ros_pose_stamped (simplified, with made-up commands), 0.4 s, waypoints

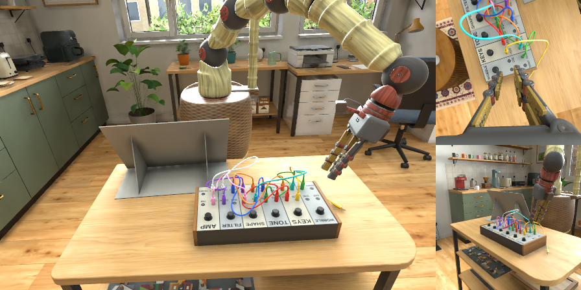R 650 318 178, -8 -35 -93, -97 25 -1, 26. Base. Camera 1210 -8 576, -88 1 -48, 3 100 -4
pose: {position: {x: 0.6496, y: 0.3175, z: 0.1783}, orientation: {x: 0.600, y: -0.779, z: 0.115, w: 0.143}}
gripper: {position: 0.0255}
base: {forward: 0.0000, left: 0.0000, turn_left: 0.000}

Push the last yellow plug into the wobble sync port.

pose: {position: {x: 0.6153, y: 0.3868, z: 0.1054}, orientation: {x: 0.436, y: -0.900, z: 0.004, w: 0.014}}
base: {forward: 0.0001, left: 0.0001, turn_left: 0.000}
